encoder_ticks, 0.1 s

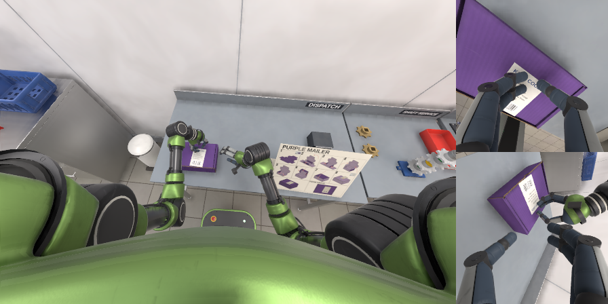R joints -25 -10 122 9 -100 -34, 423 35 190, 39 72 -57, 27 51 82, 49, tips 0 -34 146, 12 33 147, -12 33 147. L joints 6 2 102 36 -86 117, 505 198 106, 0 0 -100, 49 -87 0, 14, tips 0 16 145, 12 -15 147, -12 -15 146. Torso joints 717. Base. Camera 94 4 902, 44 3 -90, 7 -100 0
1760,1935,3436,2149,914,1660,49,0,-34,146,12,33,147,-12,33,147,2112,2067,3209,2459,1072,3379,14,0,16,145,12,-15,147,-12,-15,146,717,0,0,2048

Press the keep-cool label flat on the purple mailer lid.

1760,1935,3434,2150,915,1660,50,0,-34,146,12,33,147,-12,33,147,2113,2071,3232,2458,1050,3395,17,0,18,145,12,-17,146,-12,-17,146,717,0,0,2048
